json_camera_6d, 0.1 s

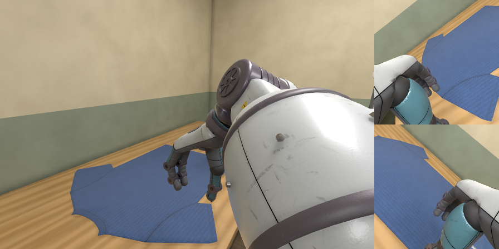R 218 29 911, 0 97 25, -96 -7 29, 62, tips 21 17 153, 30 99 155, 6 99 155. L 19 144 430, -1 97 25, 79 16 -59, 61, tips 22 -17 153, 30 -99 155, 6 -99 155. Base. Camera 454, 0 -97 -24
{"right": {"position": [0.218, 0.029, 0.911], "rotation": [-0.295, 0.235, -0.926, -0.956, -0.073, 0.285], "gripper": 0.062, "thumb": [0.021, 0.017, 0.153], "index": [0.030, 0.099, 0.155], "middle": [0.006, 0.099, 0.155]}, "left": {"position": [0.019, 0.144, 0.430], "rotation": [0.612, -0.191, 0.767, 0.790, 0.156, -0.592], "gripper": 0.061, "thumb": [0.022, -0.017, 0.153], "index": [0.030, -0.099, 0.155], "middle": [0.006, -0.099, 0.155]}, "base": [0.000, 0.000, 0.000]}

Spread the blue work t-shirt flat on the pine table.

{"right": {"position": [0.217, 0.055, 0.929], "rotation": [-0.193, 0.238, -0.952, -0.981, -0.056, 0.185], "gripper": 0.046, "thumb": [0.021, 0.026, 0.153], "index": [0.030, 0.093, 0.155], "middle": [0.006, 0.089, 0.155]}, "left": {"position": [0.027, 0.170, 0.452], "rotation": [0.633, -0.187, 0.751, 0.774, 0.160, -0.612], "gripper": 0.048, "thumb": [0.022, -0.025, 0.153], "index": [0.030, -0.094, 0.155], "middle": [0.006, -0.094, 0.154]}, "base": [0.000, 0.000, 0.000]}
